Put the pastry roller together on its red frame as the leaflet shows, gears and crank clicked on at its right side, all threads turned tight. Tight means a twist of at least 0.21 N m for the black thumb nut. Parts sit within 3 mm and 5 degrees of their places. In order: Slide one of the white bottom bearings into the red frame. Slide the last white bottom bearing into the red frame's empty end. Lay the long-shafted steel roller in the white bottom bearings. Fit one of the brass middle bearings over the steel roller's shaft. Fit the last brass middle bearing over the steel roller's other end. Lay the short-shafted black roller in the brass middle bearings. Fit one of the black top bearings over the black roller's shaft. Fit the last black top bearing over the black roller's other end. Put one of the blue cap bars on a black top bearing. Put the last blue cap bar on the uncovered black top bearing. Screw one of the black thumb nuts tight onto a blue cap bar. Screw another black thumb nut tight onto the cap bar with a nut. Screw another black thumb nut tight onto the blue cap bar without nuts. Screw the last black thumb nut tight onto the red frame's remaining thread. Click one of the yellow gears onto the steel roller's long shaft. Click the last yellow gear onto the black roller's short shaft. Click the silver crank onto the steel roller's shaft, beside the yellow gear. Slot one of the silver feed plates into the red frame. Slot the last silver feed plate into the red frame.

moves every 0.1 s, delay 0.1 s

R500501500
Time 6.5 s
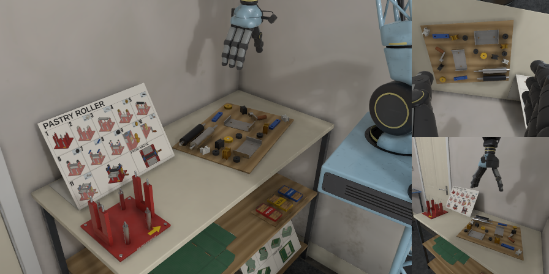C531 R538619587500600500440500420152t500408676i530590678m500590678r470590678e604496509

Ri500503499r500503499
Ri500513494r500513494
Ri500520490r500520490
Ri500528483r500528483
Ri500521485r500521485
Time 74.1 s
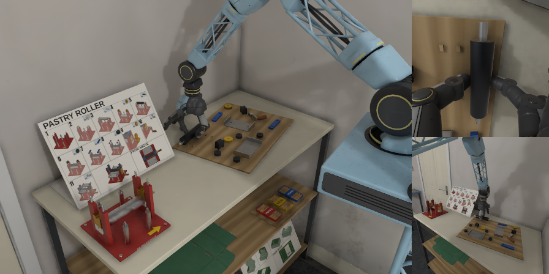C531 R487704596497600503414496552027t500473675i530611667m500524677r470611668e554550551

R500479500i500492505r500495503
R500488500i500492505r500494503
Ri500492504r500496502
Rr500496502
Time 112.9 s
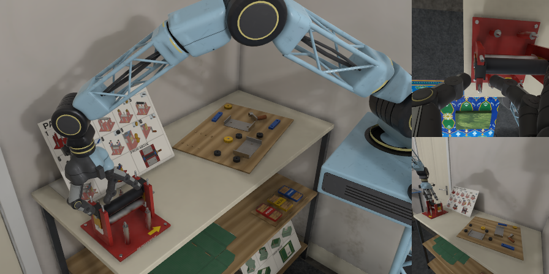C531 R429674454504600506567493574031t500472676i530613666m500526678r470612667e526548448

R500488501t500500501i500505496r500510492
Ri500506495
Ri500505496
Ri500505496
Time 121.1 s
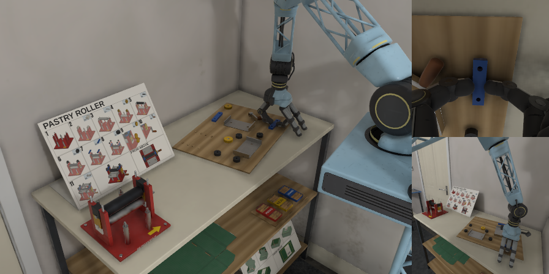C531 R576711622500600501584501445013t500479657i530619661m500515659r470619661e570545560

R500482500i500492506r500492506
R500480500t500513494i500492505m500480489r500492505
R500483499i500492505r500492505
R500490500i500492505r500492505
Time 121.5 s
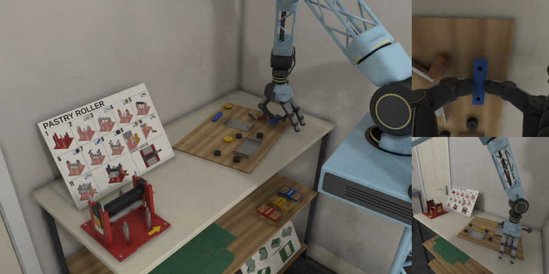C531 R576704622500600501584501445013t500479658i530609668m500515660r470609668e570540556

Ri500492505r500492505
Ri500492505r500492505
Ri500492504r500493504
R499501499500499500500
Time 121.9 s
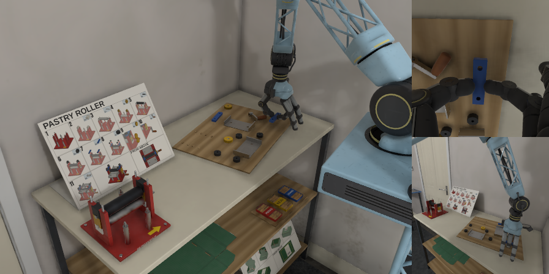C531 R576702622500600501584501445013t500480658i530600674m500515660r470600674e570539555

R494499492500497500500
R486497483500495500500i500498501
R475493472500492500500
R466491462500489500500
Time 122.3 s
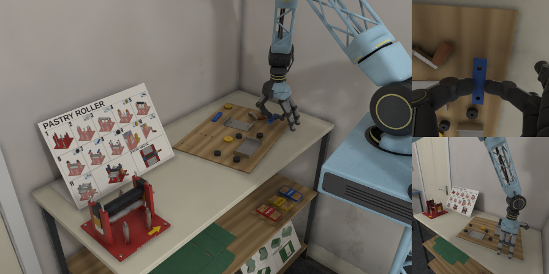C531 R572701617500600501587501450012t500479658i530596676m500515660r470597676e569537553

R460489455500487500500
R458488451500486500500
R457488450500486500500
R456488449499486500500e490481463
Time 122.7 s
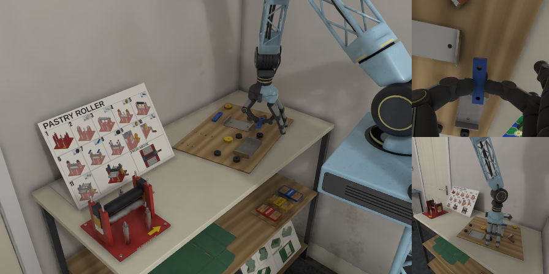C531 R555696598499600501594501467012t500479658i530595676m500515660r470597676e563530540

R456488449499486500500e491482463
R456488450500485500500e491484461
R457489450500485500500e490487460
R456488450499485501500e491488461
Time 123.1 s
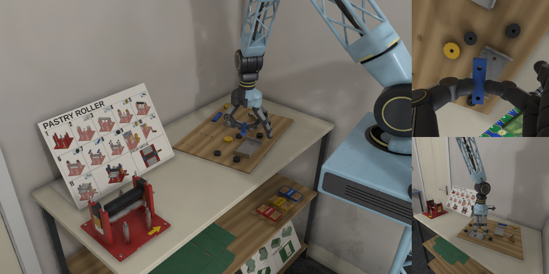C531 R536690577499600501599501488012t500479658i530595676m500515660r470597676e558523524

R457488450499486501500e492489462
R456488450499486501500e494490462
R456488450500486500500e495492463
R456488451500485500500e496493465
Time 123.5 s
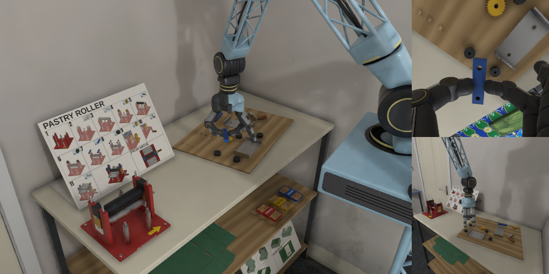C531 R518685556498600500600502509012t500479658i530595676m500515660r470597676e554519508

R457488451499485501500e496494467
R457489451499486501500e496496468
R456489450500486500500e496497469
R456488450500485500500e496498471
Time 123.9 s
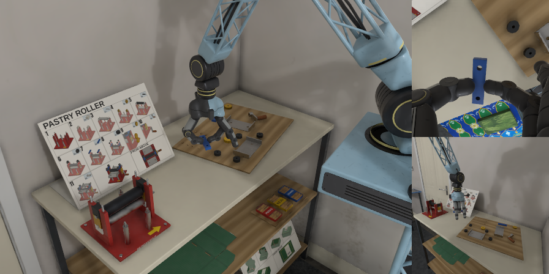C531 R499680536498600500595502530012t500479658i530595676m500515660r470597676e551517493

R456488450499485501500
R456488451499486501500
R456488451499486501500
R456488450500485501500
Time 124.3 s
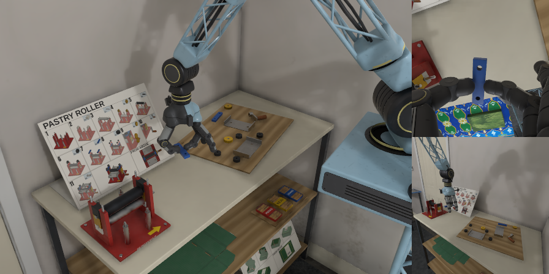C531 R480674515498600499587502549012t500479658i530595676m500515660r470597676e548518481

R456488450500485501500
R457489451499486500500
R461492455499488500500
R467496463499489501500
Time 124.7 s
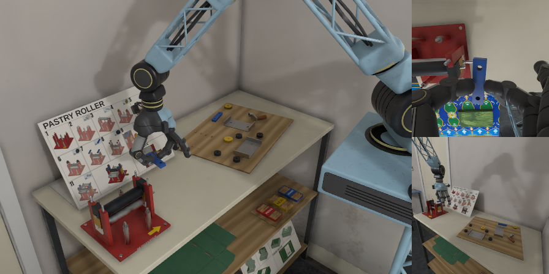C531 R461669494498600498575502566012t500479658i530595676m500515660r470597676e544521472

R480505477500493501500
R491513490500497501500
R498512498
hold
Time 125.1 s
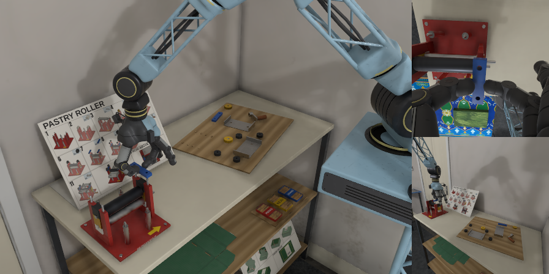C531 R454671485498600499569502573012t500479658i530595676m500515660r470597676e540526467

hold
R500500501
hold
hold
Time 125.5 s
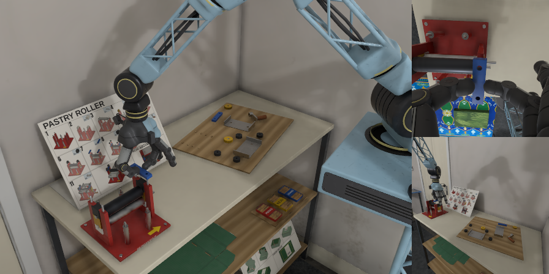C531 R454672486497600498569503573012t500479658i530595676m500515660r470597676e540526467

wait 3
R501502501499499500500
R501503501498499501500
R500505501
R500507500
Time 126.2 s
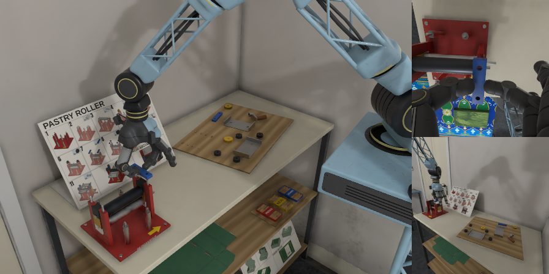C531 R454672486497600497568504573012t500479658i530595676m500515660r470597676e539526469

R500508499
R500508500
hold
hold
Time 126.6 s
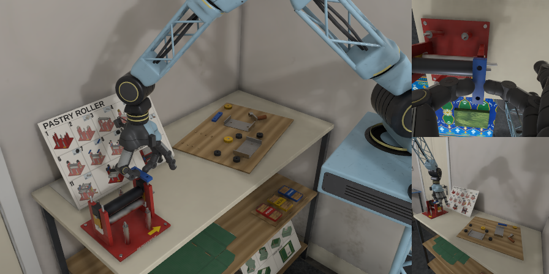C531 R454675486497600497568505573012t500479658i530595676m500515660r470597676e538527469

hold
R500505500
R500509500t500510495m500484491
R500511500t500503498m500494497
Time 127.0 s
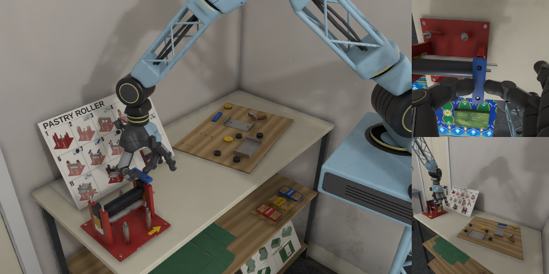C531 R454676486497600497568505573012t500479658i530595676m500515660r470597676e538528469

R501510500t500499500m500500501
Rm500501500
Rt500499500m500502500
R500502500t500498500
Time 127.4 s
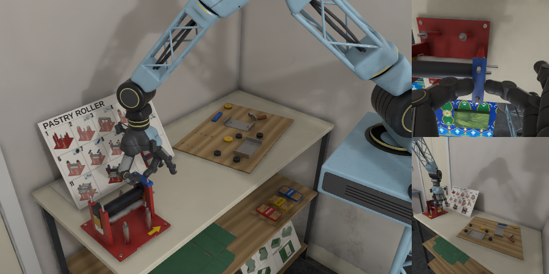C531 R454679486497600497568505573014t500478658i530595676m500516660r470597676e536529470

Rt500496500m500503500
Rt500493500i500510495m500508500r500509495
Ri500517491m500508500r500516491
Rt500498500i500519489m500505500r500516490
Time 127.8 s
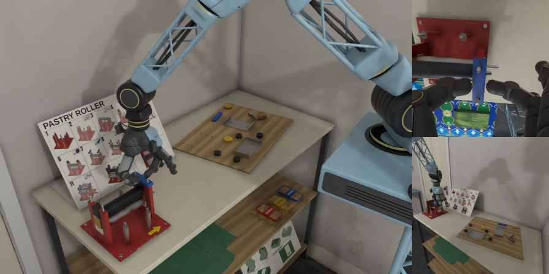C531 R454679486497600497568505573024t500474658i530600674m500521660r470601674e536529470

R500497501t500501500i500516489r500513491
R500488502i500511491r500510492
R503480507500501500500t500499500i500509492m500502500r500510492
R509479522500503500500t500496500i500506494m500505500r500507494
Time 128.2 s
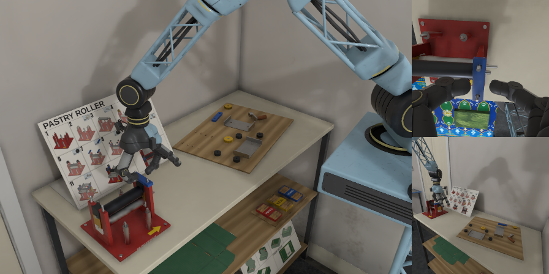C531 R454676486496600497568505573027t500473658i530619662m500524660r470618662e537528470

R515485540500505499500i500504496m500504500r500505496
R520498554500507499500
R523509560500508499500i500501500
R524514562500508499500
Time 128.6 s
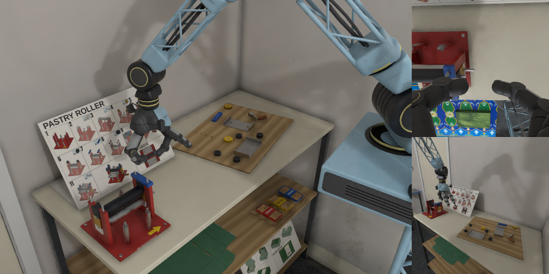C531 R461671504497600497574504567035t500470658i530624657m500528660r470625657e542523475

R524514562501508500500e502502533
R524514562501508500500i500499500
R524513562501509499500
R523513562501509499500i500501499
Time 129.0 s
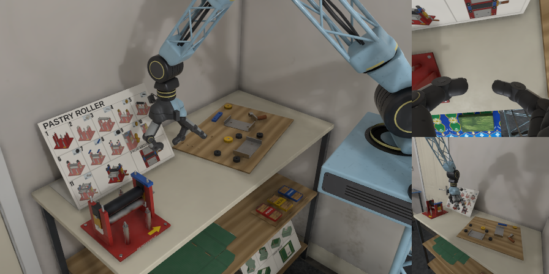C531 R471677530497600498581504558036t500469658i530623658m500528660r470625657e542525489

R523514561500508500500
R524514562500508500500
R524514563501508499500
R523514562501509499500
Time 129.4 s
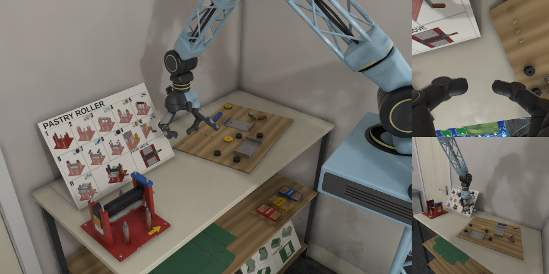C531 R481682556498600498588503548036t500469658i530625656m500528660r470625657e542528503

R523513561501509500500
R524513562501508500500
R524513563501508500500
R523514562501508499500
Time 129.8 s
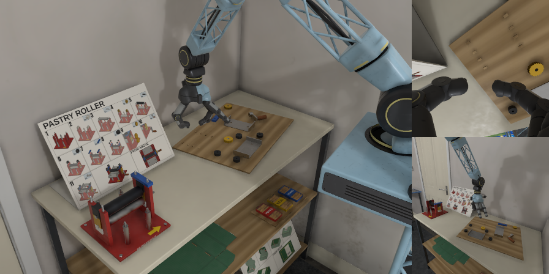C531 R492687582498600499593502537036t500469658i530625657m500528660r470625657e542535518

R523514562501508499500
R524514561501509500500
R524514562501509500500e509521539
R524514562500508500500e510524539
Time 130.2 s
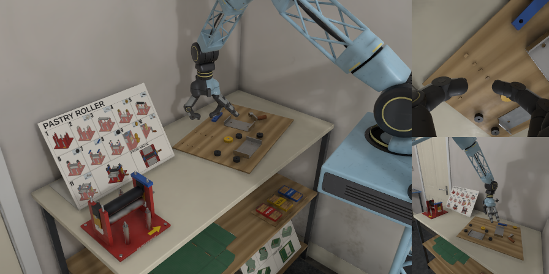C531 R502693608500600500597500525036t500469658i530625657m500528660r470625657e543544533

R523513561500508500500e509526536
R521512555501508500500e509525531
R517510546501506500500
R512508533501504500500
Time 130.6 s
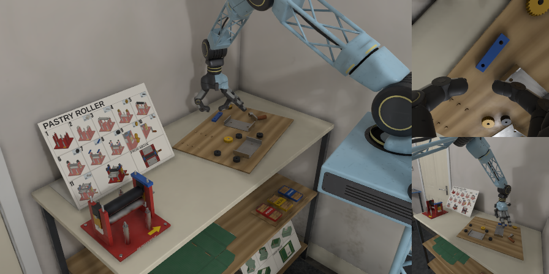C531 R511698632500600500599500513036t500469658i530625657m500528660r470625657e547555549

R508505520501503500500
R503502508
hold
hold
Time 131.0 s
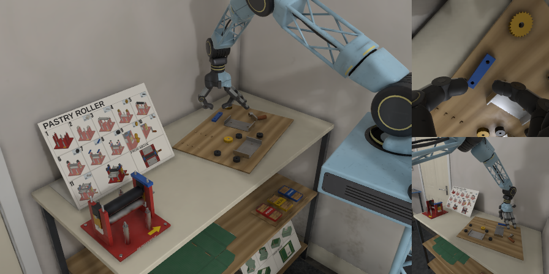C531 R514699640500600500599500510036t500469658i530625657m500528660r470625657e549561554

R500501500
hold
R500506500
R501513499
R501518499
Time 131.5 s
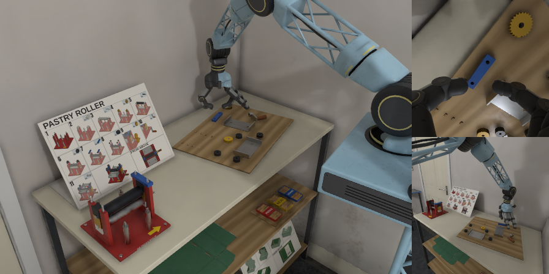C531 R514700640500600500599500510036t500469658i530625657m500528660r470625657e549561554

R501518500
R500517500500501501500
R500516499t500501500m500499500
R500511500t500504500m500495500
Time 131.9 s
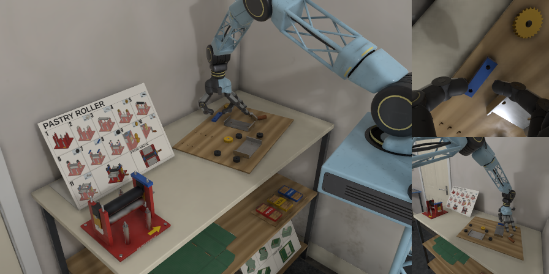C531 R515707640500600500600500510036t500469658i530625657m500528660r470625657e548565556

Rt500505500
R500502500m500495500
R500502499t500503500m500495500
R500503499t500503500m500495500
